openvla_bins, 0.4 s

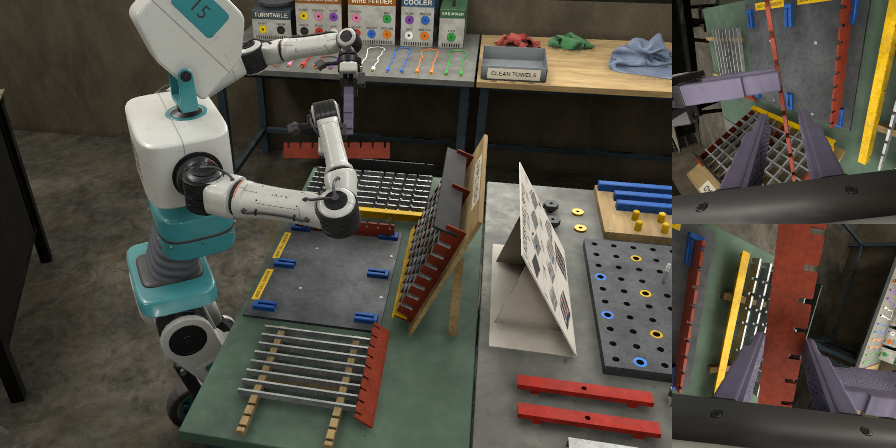R -11 -203 1816, 5 21 98, 2 -98 21, 45. L 34 -264 1838, -2 98 -21, 5 21 98, 34. Base. Camera 1082, -2 -84 -54

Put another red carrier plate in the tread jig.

128 128 128 128 128 128 69 128 153 122 128 128 128 68 128 128 128
